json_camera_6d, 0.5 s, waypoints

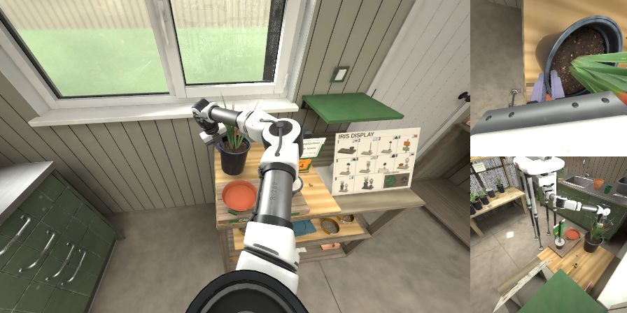R -68 -38 799, 25 63 74, 85 -51 14, 11. Base. Head 9 42. Camera 682, 0 -74 -67
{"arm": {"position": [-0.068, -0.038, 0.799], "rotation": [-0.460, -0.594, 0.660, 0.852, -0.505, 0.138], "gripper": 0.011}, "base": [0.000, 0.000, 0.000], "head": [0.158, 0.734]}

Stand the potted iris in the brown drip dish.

{"arm": {"position": [-0.011, -0.096, 0.782], "rotation": [-0.458, -0.597, 0.659, 0.888, -0.277, 0.366], "gripper": 0.000}, "base": [0.000, 0.000, 0.000], "head": [0.159, 0.734]}
